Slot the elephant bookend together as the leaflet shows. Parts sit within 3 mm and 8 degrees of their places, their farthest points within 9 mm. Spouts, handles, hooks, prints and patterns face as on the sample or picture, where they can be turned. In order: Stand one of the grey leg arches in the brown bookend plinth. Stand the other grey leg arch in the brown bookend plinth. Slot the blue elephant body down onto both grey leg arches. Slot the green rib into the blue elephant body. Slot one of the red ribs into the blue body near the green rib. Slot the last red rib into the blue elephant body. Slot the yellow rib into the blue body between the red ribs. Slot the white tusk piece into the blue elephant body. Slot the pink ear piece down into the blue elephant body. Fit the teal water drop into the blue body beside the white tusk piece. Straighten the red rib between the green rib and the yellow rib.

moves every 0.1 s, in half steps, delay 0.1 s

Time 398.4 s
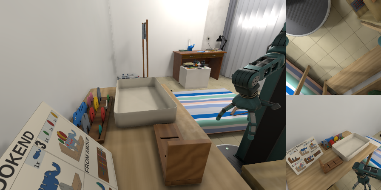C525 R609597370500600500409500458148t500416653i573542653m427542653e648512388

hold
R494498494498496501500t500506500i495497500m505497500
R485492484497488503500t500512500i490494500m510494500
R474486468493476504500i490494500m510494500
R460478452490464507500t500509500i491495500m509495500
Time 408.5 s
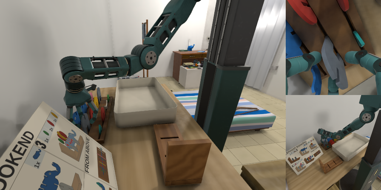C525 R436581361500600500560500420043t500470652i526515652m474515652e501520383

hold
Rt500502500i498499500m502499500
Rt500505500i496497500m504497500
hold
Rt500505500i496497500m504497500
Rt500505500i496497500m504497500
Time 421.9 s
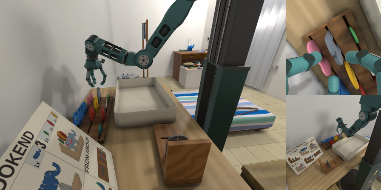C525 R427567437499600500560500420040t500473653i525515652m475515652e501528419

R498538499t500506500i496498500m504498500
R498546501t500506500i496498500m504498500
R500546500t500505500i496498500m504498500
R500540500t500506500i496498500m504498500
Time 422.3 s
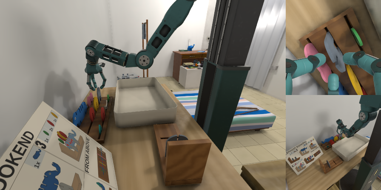C525 R427575437500600500559500419030t500479653i521512652m479512652e502529419

R500530500t500505500i496498500m504498500
R500520500t500505500i496498500m504498500
Rt500506500i496498500m504498500
Rt500505500i496498500m504498500
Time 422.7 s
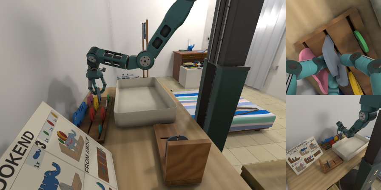C525 R427581437500600500559500420019t500485653i517510652m483510652e503529418

Rt500506500i496498500m504498500
Rt500506500i496498500m504498500
Rt500506500i496498500m504498500
Rt500501499i500500499m504497500
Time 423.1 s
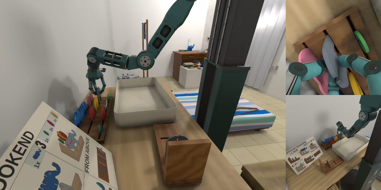C525 R427581437499600500559500419009t500492653i514508653m488507653e503529418

Ri500500499m504497500
Rm505497500
Rm505497500
Rm505497500
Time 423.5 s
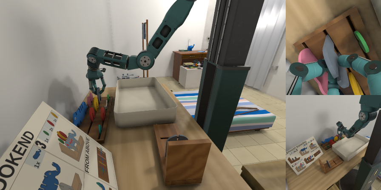C525 R427581437500600500559500419006t500491652i514508652m492505653e503529418

Rt500505498i494497497m506496496
Rt500514492i483490490m516491487
Rt500521487i474485482m525486478
R500494500t500522486i473485481m526485477
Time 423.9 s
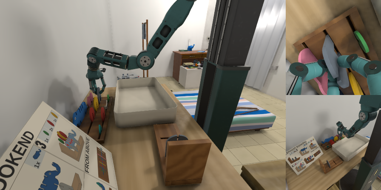C525 R427581437500600500559500419002t500493652i512507651m494503652e503529418

R500486500
R500474500
R500470500
R500480500
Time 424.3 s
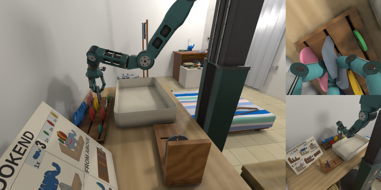C525 R427576437499600500559500419001t500494651i512507651m495503651e503529419

R500492500
R500498500501500498500
hold
R500500500500500500500
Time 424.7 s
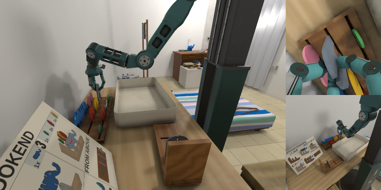C525 R427575437500600501559500419001t500494651i512507651m495503651e502529418

hold
hold
R500486500
R500466500
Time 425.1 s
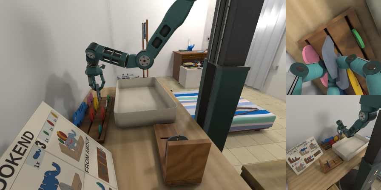C525 R427574437500600500559500419001t500494651i512507651m495503651e502529418

R501442498500498500500
R510428493500496500500
R530430474500488500500
R552442453499478498500
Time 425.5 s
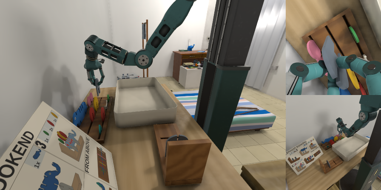C525 R428562436499600500561501421001t500494651i512507651m495503651e502529418

R569466437501470498500
R577486430501466498500
R580500427499464498500
R580502427499464498500
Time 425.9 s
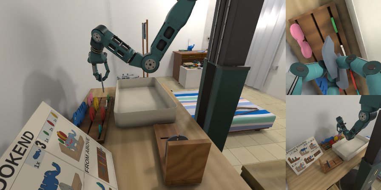C525 R443556422500600501577501436001t500494651i512507651m495503651e514535413

R580504427499464498500
R578502428499466498500
R578502428499466498500
R578502428501464498500
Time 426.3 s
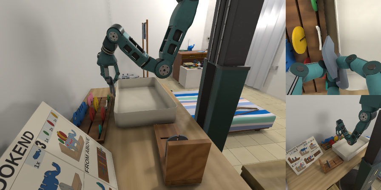C525 R460556407500600501591501458001t500494651i512507651m495503651e528540410

R580502427501464498500
R580502427499466498500
R578502428499466498500
R578502428499466498500
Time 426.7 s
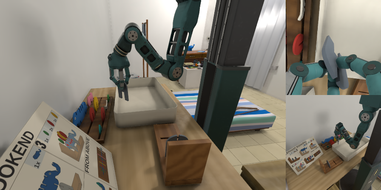C525 R477556392500600503599501483001t500494651i512507651m495503651e540543410

R578502426499466498500
R578502426499466498500
R578502428499464498500
R578500428499464498500
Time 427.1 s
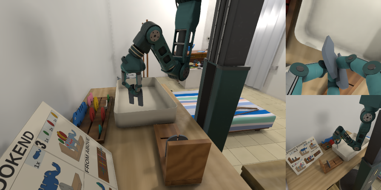C525 R496557374499600503599500512001t500494651i512507651m495503651e546543411

R578502426499466496500
R578502426499466496500
R578502426499466498500
R576506427499466498500
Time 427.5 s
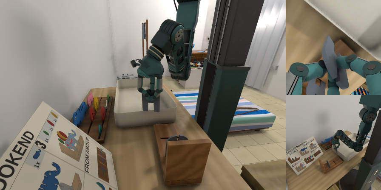C525 R510557361499600504594499534001t500494651i512507651m495503651e547543409

R567522433499470498500
R556542445498476499500
R538560465498484499500
R518568482499492498500
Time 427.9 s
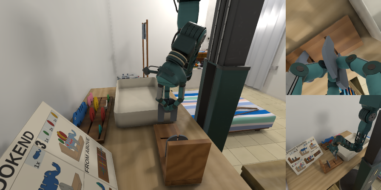C525 R524565348499600504584499554001t500494651i512507651m495503651e549543410

R505558494
R501542498
R499524498
hold
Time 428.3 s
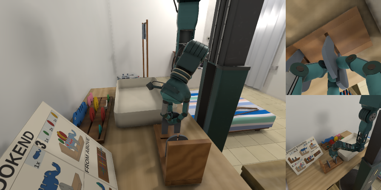C525 R525574347499600504584498554001t500494651i512507651m495503651e550544414

R500500500
hold
hold
R498502501496498501500
R496504501494498502500
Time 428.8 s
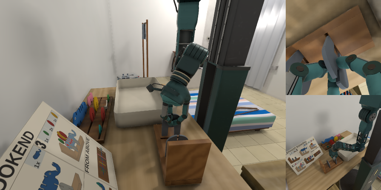C525 R525574347499600503584499554001t500494651i512507651m495503651e550544415

R497504503494500502500
R499504502
R499506502498500501500
R500510500
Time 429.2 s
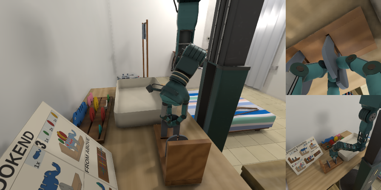C525 R525575347498600500584502555001t500494651i512507651m495503651e550544417

R500516500
R500522500
R500526500
R501528502500500500500
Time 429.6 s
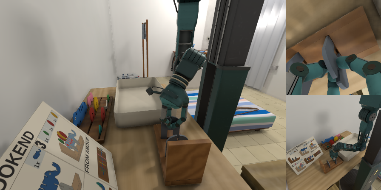C525 R524579347498600499584502555000t500494651i511507650m495503651e551543418

R501520504
R501508504
hold
hold
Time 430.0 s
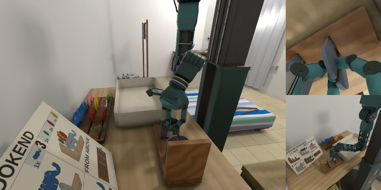C525 R524579347498600499584503555000t500494651i511507650m495503651e551543419

R501512504
R501518504500500500500
R501522504
R504526505
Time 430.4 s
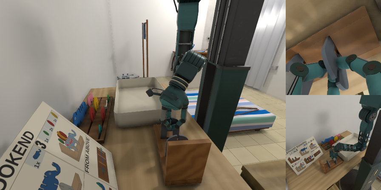C525 R524579347497600498583504555000t500494651i511507650m495503651e551543420

R502526506m525486479
R501520504
R499510502
R498500501
